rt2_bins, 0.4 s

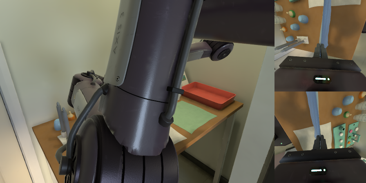R 387 25 166, 37 -8 -93, 91 -18 38, 2. L 418 178 166, 36 -8 -93, -91 18 -37, 2. Base. Camera -71 437 556, 66 -63 -41, -70 -72 -1

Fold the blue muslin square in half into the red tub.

0 121 110 136 125 107 121 255 125 108 136 124 106 120 255 128 128 128
